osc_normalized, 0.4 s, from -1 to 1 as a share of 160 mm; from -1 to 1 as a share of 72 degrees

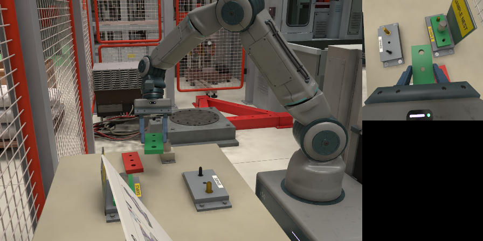R 470 -202 107, 6 49 -87, 99 -12 1, 54. Base. Camera 565 740 483, -18 -93 -32, -98 19 -1

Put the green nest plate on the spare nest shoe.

[-0.519, 0.411, -0.016, 0.003, 0.004, 0.054, 0.21, 0.000, 0.000, 0.000]
